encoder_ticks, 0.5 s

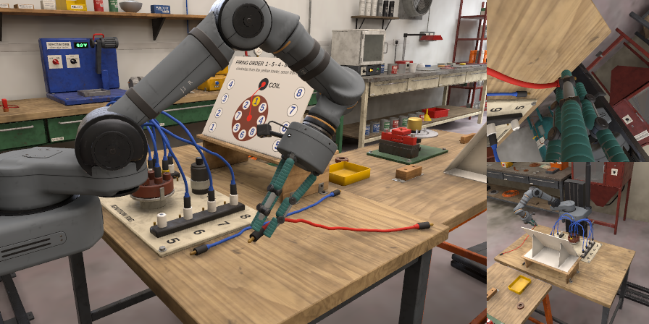R joints 47 -28 43 87 -39 104 -40, 396 -223 116, -59 8 -80, -14 -99 1, 20. Torso joints 732. Base. Camera -45 -748 446, 58 76 -29, 79 -61 -1
2578,1725,2536,3038,1605,3231,1590,20,732,0,0,2048

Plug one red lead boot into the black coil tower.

2513,1712,2444,2963,1733,3331,1253,0,732,0,0,2048
